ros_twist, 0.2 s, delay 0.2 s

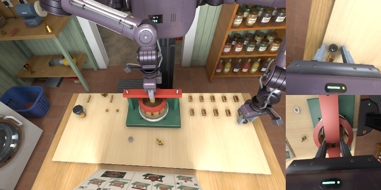R 403 -52 178, 0 0 -100, -100 1 0, 36. L 456 382 25, 0 0 -100, 25 -97 0, 45. Base. Camera 832 -1 728, -60 -13 -79, -7 99 -11

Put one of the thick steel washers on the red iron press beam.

right_twist: {linear: {x: 0.000, y: 0.000, z: 0.000}, angular: {x: 0.00, y: 0.00, z: 0.00}}
right_gripper: {position: 0.000}
left_twist: {linear: {x: 0.002, y: 0.000, z: -0.001}, angular: {x: 0.00, y: -0.02, z: 0.00}}
left_gripper: {position: 0.008}
cmd_vel: {linear: {x: 0.000, y: 0.000}, angular: {z: 0.00}}
